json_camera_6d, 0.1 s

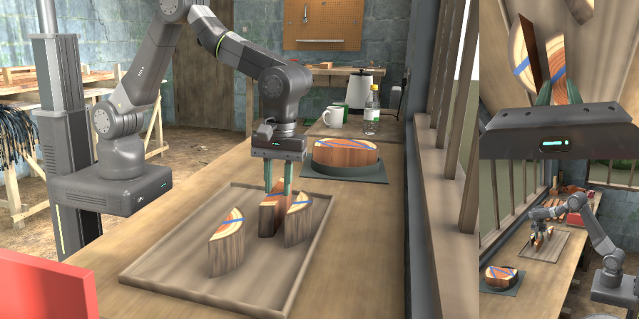R 83 63 882, 0 95 30, -94 -10 33, 30. Base. Camera 402, 0 -96 -29
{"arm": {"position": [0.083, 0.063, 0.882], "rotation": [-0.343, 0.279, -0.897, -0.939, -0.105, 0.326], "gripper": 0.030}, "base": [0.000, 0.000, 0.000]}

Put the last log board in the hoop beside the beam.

{"arm": {"position": [0.083, 0.063, 0.882], "rotation": [-0.343, 0.279, -0.897, -0.939, -0.105, 0.326], "gripper": 0.000}, "base": [0.000, 0.000, 0.000]}
